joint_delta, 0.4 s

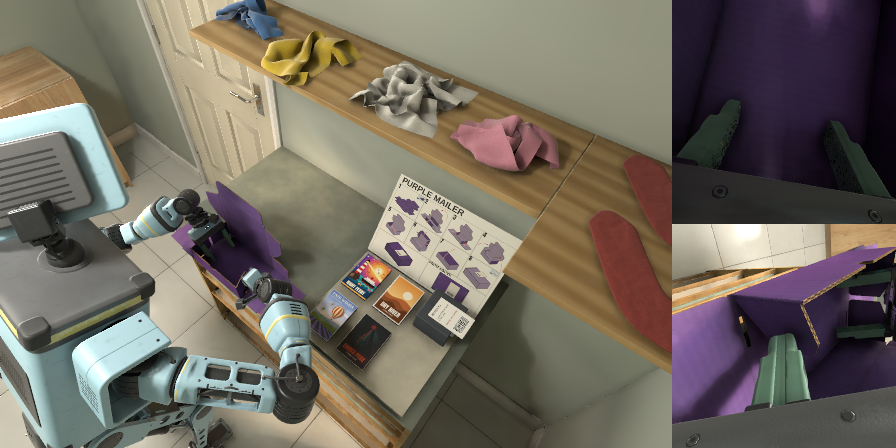R joints 92 59 -92 117 107 -36 35, 415 -117 891, 3 76 -64, -8 64 76, 0. L joints 49 18 -29 107 59 -95 137, 450 62 858, 0 -58 -82, -100 0 0, 72. Torso joints 439. Base. Camera 103 -748 2015, 47 40 -79, 65 -76 1

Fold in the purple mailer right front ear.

R524469454547400547622500 L495501496492495504493501 B500500500
